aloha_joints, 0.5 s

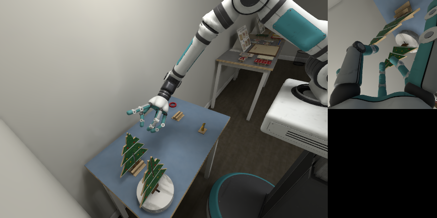R joints -20 49 98 82 54 129, 552 397 225, -7 83 -56, -100 -9 0, 40, tips 0 -28 146, 112 -36 129, 17 22 146, -17 22 147, -112 -36 130. Torso joints 798. Camera 150 705 702, 55 -58 -61, -75 -66 -5
[-0.353, 0.858, 1.716, 1.428, 0.945, 2.259, 0.25, 0.000, -0.028, 0.146, 0.112, -0.036, 0.129, 0.017, 0.022, 0.146, -0.017, 0.022, 0.147, -0.112, -0.036, 0.130, 0.798]

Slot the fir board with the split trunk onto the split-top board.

[-0.337, 0.906, 1.643, 1.413, 0.962, 2.286, 0.25, 0.000, -0.028, 0.146, 0.112, -0.037, 0.130, 0.017, 0.022, 0.146, -0.017, 0.022, 0.146, -0.113, -0.037, 0.129, 0.798]
